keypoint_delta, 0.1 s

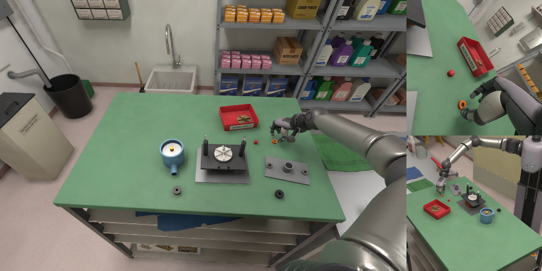R 287 585 518, 0 100 0, -46 0 89, 14, tips 13 21 104, 13 57 104, 5 37 62, -8 34 55. Base. Head -22 48. Camera 616, 0 74 67, 100 0 0

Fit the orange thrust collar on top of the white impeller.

R500514500498499506504499494t500503499i500497500m500500500r500500500 B500500500
